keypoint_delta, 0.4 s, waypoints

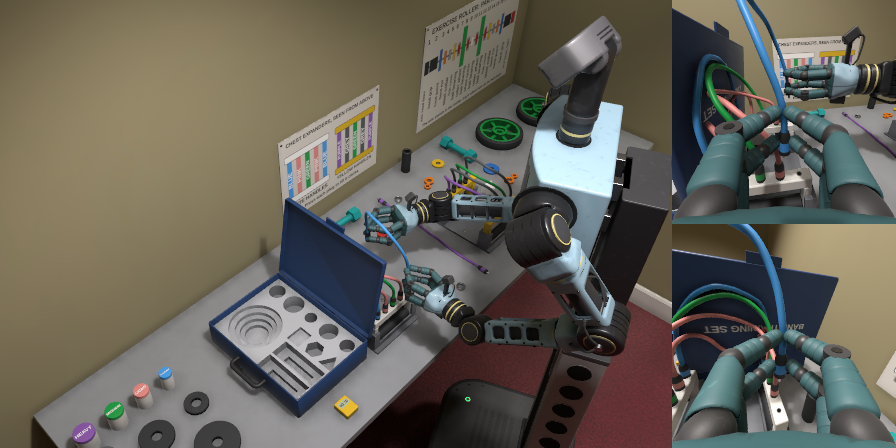R 86 1222 1285, -90 -1 -43, -43 -11 90, 0, tips 18 -8 132, 19 8 132, -19 8 131, -19 -16 131. L 183 1248 1142, -64 -1 76, 76 7 64, 1, tips 19 7 131, 19 -10 132, -19 -11 130, -19 13 131. Base. Camera 1447, 0 68 73, 100 0 0

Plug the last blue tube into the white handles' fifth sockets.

R488561505500500501503502492t501528482i500461469m500463472r500540474 L502533522505502504511504510t500473482i500540470m500537474r500462474 B500500500
